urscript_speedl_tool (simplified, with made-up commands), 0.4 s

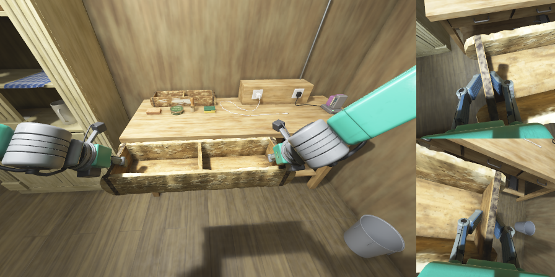R 231 366 343, 10 81 58, 99 -15 4, 16. L -283 366 317, 10 83 54, 99 -14 4, 15. Base. Head -3 39. Camera 709, 0 63 77, 100 0 0

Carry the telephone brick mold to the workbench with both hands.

right: speedl(in_tool([0.001, -0.001, 0.000, 0.00, 0.00, 0.00]), a=5)
right: rq_move(255)
left: speedl(in_tool([0.000, -0.002, 0.000, 0.00, 0.00, 0.00]), a=5)
left: rq_move(255)
set_base([0.324, 0.020, 0.018])
set_head([0.00, 0.00])
